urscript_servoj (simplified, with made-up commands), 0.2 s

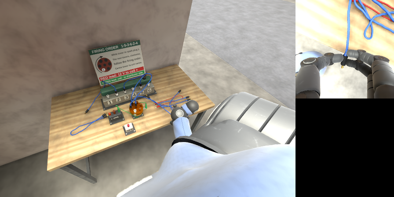R joints -13 -2 33 123 67 -106 -11, 393 -541 27, 30 0 -95, 9 -100 3, 7, tips 0 -15 159, 15 14 159, -15 14 161. Torso joints 938. Base. Head -38 50. Camera 112 -54 899, 51 -40 -77, -62 -78 0
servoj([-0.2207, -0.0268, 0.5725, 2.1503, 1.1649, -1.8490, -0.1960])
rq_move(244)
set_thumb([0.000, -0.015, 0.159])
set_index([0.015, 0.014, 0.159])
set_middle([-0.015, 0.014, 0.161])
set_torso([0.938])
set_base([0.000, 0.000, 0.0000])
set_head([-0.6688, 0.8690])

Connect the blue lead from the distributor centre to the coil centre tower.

servoj([-0.2564, -0.0025, 0.5269, 2.2079, 1.1112, -1.7536, -0.1936])
rq_move(255)
set_thumb([0.000, -0.006, 0.154])
set_index([0.015, 0.009, 0.156])
set_middle([-0.015, 0.004, 0.156])
set_base([0.000, 0.000, -0.0002])
